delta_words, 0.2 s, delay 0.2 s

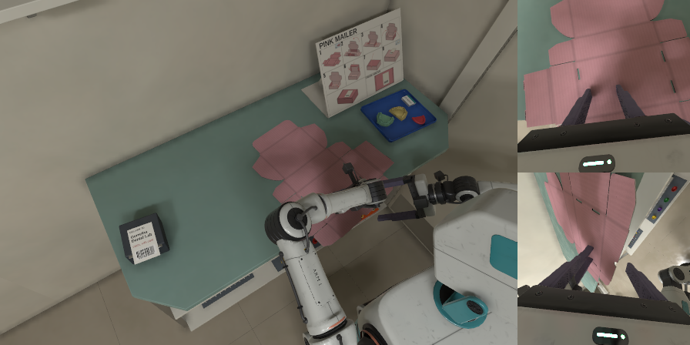R 392 998 504, -80 58 12, 43 71 -56, 110. L 246 1034 532, -26 89 36, 80 0 60, 59. Base. Camera 1902, 0 85 53, 100 0 0

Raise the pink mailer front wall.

R right 2 up 1 away 3 ccw 2 L right 7 down 9 near 20 tipnear 1 tipright 1 open 1
